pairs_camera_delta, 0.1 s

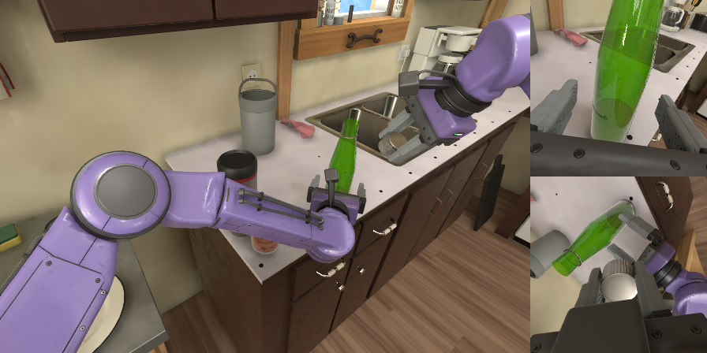R 237 -59 492, -29 42 86, 18 91 -38, 38. L 179 23 653, 32 -42 85, 95 19 -26, 94. Camera 1423, 0 -80 -60

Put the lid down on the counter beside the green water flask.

R: position x=+8 y=+17 z=+17 rotation rx=+11.0 ry=-2.9 rz=+19.0 grip=-38 | L: position x=-8 y=+11 z=-21 rotation rx=-6.0 ry=+1.2 rz=+0.9
